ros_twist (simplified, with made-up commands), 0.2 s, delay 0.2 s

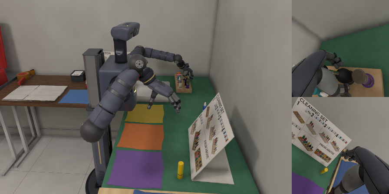R 299 -419 356, 0 0 -100, 100 0 0, 96, tips 15 -12 123, 21 106 124, 4 106 125, -13 107 122, -28 104 102. L 495 562 81, 0 0 -100, -82 -58 0, 49, tips 15 -15 125, 23 -79 126, 6 -78 125, -10 -41 65, -22 -39 59. Base. Camera 299 -1293 842, -7 89 -45, 100 8 -1

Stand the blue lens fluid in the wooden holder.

right_twist: {linear: {x: 0.000, y: 0.000, z: 0.000}, angular: {x: 0.00, y: 0.00, z: 0.00}}
right_gripper: {position: 0.096}
right_thumb: {thumb_x: 0.000, thumb_y: 0.000, thumb_z: 0.000}
right_index: {index_x: 0.000, index_y: 0.000, index_z: 0.000}
right_middle: {middle_x: 0.000, middle_y: 0.000, middle_z: 0.000}
right_ring: {ring_x: 0.000, ring_y: 0.000, ring_z: 0.000}
right_little: {little_x: 0.000, little_y: 0.000, little_z: 0.000}
left_twist: {linear: {x: 0.000, y: -0.001, z: 0.167}, angular: {x: 0.00, y: 0.00, z: 0.00}}
left_gripper: {position: 0.049}
left_thumb: {thumb_x: 0.000, thumb_y: 0.000, thumb_z: 0.000}
left_index: {index_x: 0.000, index_y: 0.000, index_z: 0.000}
left_middle: {middle_x: 0.000, middle_y: 0.000, middle_z: 0.000}
left_ring: {ring_x: 0.000, ring_y: 0.000, ring_z: 0.000}
left_little: {little_x: 0.000, little_y: 0.000, little_z: 0.000}
cmd_vel: {linear: {x: 0.000, y: 0.000}, angular: {z: 0.00}}
